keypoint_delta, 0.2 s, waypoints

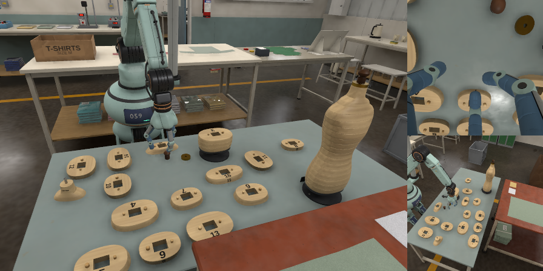R -124 493 784, 3 100 1, 100 -3 3, 47, tips 0 -53 146, 18 10 147, -18 11 147. Base. Camera 635, 2 49 87, 100 -3 0

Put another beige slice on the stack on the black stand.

R475511471499501517502499475t500499500i500500500m500500500 B500500500
